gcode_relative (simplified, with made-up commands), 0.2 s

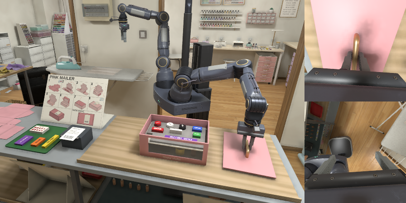R 343 -342 434, 0 0 -100, 0 -100 0, 110. L -71 677 48, 0 0 -100, 83 -56 0, 19. Base. Camera 600 1376 655, -25 -88 -40, -96 27 0

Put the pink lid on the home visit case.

T2 G91 G1 X0.6 Y0.4 Z-0.7 A0.0 B0.0 C0.0 S0.0
